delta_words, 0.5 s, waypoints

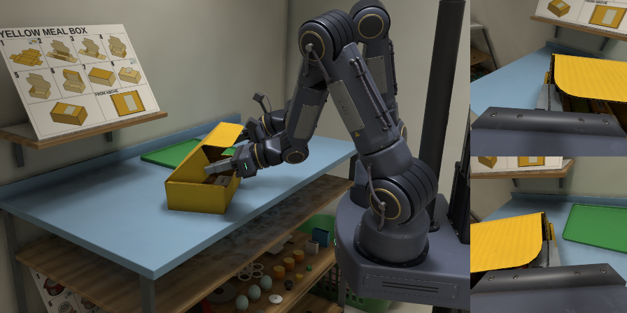R -20 393 1332, -87 46 20, 23 2 97, 2. L -62 403 1128, -93 33 16, 16 -5 99, 2. Base. Camera 1346, 0 31 95, 100 -1 0

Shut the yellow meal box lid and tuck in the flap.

R left 9 down 23 near 1 tipaway 1 ccw 1 tipleft 9 close 2 L left 4 down 14 near 2 ccw 1 tipleft 1 close 2 B500500500
